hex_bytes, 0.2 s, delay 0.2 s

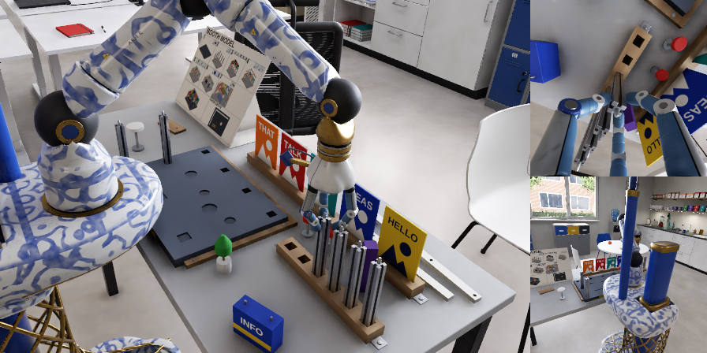R 129 571 739, 0 100 0, 85 0 53, 25, tips 0 -21 147, 18 10 147, -18 10 147. Base. Camera 735, 1 54 84, 100 -2 0

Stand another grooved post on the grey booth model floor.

800800800800800800F7280084C7C57887BC7A28737C27A7800800800
